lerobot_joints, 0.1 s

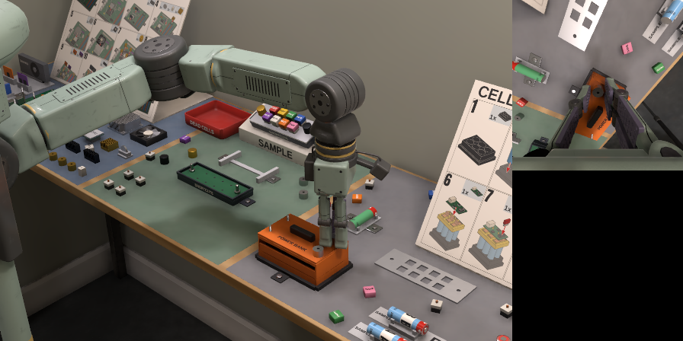R joints 25 100 86 83 81 95 -28, 450 -531 76, 0 0 -100, -99 -16 0, 24. Torso joints 562. Base. Camera -648 -953 856, 78 40 -49, 43 -90 -5
{"j1.pos": 24.9, "j2.pos": 99.9, "j3.pos": 86.2, "j4.pos": 83.2, "j5.pos": 80.6, "j6.pos": 94.8, "j7.pos": -28.1, "grip.pos": 20, "t1.pos": 562.3, "forward.pos": 0.0, "left.pos": 0.0, "turn_left.pos": 0.0}

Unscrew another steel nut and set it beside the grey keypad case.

{"j1.pos": 24.9, "j2.pos": 98.8, "j3.pos": 84.9, "j4.pos": 83.3, "j5.pos": 81.9, "j6.pos": 95.9, "j7.pos": -6.8, "grip.pos": 6, "t1.pos": 562.4, "forward.pos": 0.0, "left.pos": 0.0, "turn_left.pos": 0.0}
